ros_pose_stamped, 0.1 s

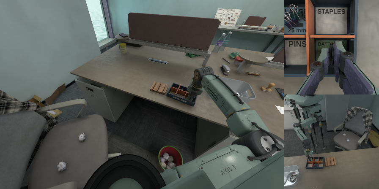R 573 -535 799, 17 -22 -96, -79 -62 0, 8. Base. Camera 232 -29 1338, 65 -25 -72, -36 -93 0
pose: {position: {x: 0.5732, y: -0.5348, z: 0.7990}, orientation: {x: 0.890, y: -0.433, z: 0.125, w: 0.062}}
gripper: {position: 0.0076}
base: {forward: 0.0000, left: 0.0000, turn_left: 0.000}

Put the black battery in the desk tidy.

pose: {position: {x: 0.5728, y: -0.5346, z: 0.7859}, orientation: {x: 0.890, y: -0.434, z: 0.126, w: 0.062}}
gripper: {position: 0.0002}
base: {forward: 0.0001, left: 0.0000, turn_left: 0.000}
